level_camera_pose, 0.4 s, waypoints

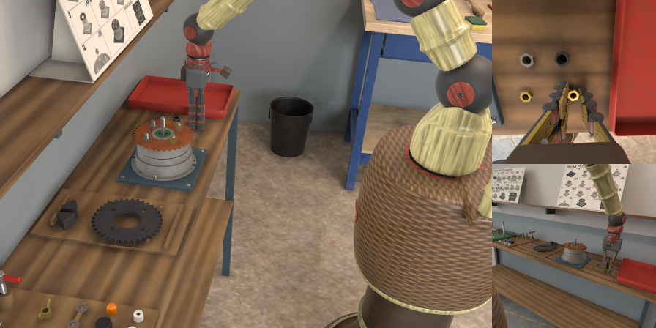R -97 780 1430, 0 100 0, 14 0 99, 16. Base. Camera 800, 3 54 84, 100 -6 0
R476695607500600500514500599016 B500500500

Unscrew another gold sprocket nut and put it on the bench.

R476695607500600500514500599011
